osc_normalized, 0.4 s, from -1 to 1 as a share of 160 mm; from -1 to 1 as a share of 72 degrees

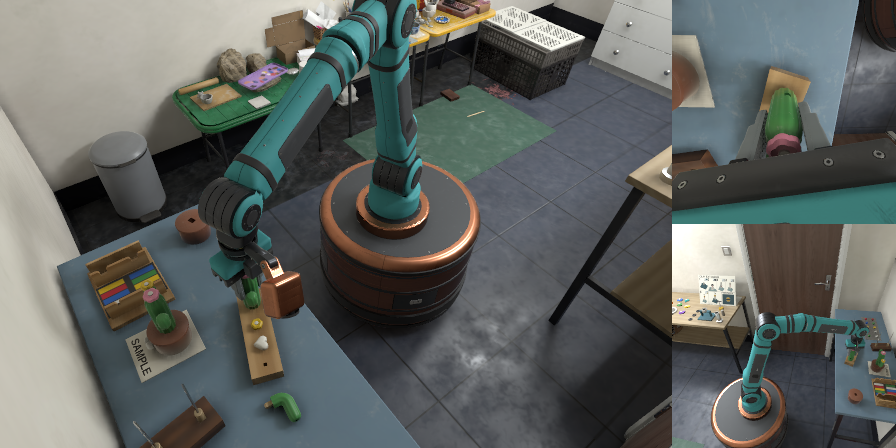R 784 51 86, 0 -1 -100, -99 12 0, 35. Base. Camera 1120 507 836, -56 -40 -72, -58 81 0

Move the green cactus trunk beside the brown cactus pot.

[-0.002, -0.007, 0.149, 0.000, 0.001, -0.028, 1.00, 0.000, 0.000, 0.000]
